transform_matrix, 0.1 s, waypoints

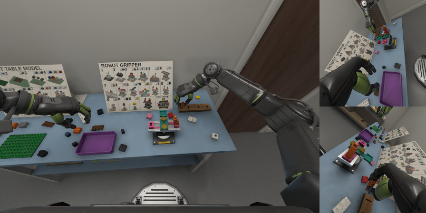R 520 -122 943, 0 0 -100, -2 100 0, 13, tips 15 32 124, 24 60 125, 7 60 125, -10 43 56, -22 42 50. L 338 306 1038, 0 0 -100, -64 77 0, 31, tips 15 -24 124, 24 -70 126, 6 -70 125, -10 -40 66, -21 -39 59. Base. Head 0 49. Camera 100 3 1404, 66 0 -75, 0 -100 0
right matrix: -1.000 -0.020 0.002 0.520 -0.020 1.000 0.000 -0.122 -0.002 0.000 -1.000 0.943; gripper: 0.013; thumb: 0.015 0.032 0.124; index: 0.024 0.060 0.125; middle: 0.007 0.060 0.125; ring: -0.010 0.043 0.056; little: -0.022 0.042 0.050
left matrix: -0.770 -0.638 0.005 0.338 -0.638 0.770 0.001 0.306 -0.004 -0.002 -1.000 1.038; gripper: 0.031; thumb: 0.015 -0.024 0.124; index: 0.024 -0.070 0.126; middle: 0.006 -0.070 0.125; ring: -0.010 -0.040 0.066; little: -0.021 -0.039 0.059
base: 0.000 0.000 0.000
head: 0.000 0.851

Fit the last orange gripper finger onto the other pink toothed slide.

right matrix: -1.000 -0.011 0.002 0.521 -0.011 1.000 0.001 -0.123 -0.002 0.001 -1.000 0.942; gripper: 0.000; thumb: 0.017 0.054 0.115; index: 0.022 0.047 0.120; middle: 0.006 0.048 0.119; ring: -0.011 0.043 0.056
left matrix: -0.769 -0.639 0.007 0.338 -0.639 0.769 0.003 0.306 -0.007 -0.002 -1.000 1.038; thumb: 0.015 -0.024 0.125; index: 0.025 -0.071 0.126
base: 0.004 -0.042 0.213
head: -0.002 0.850
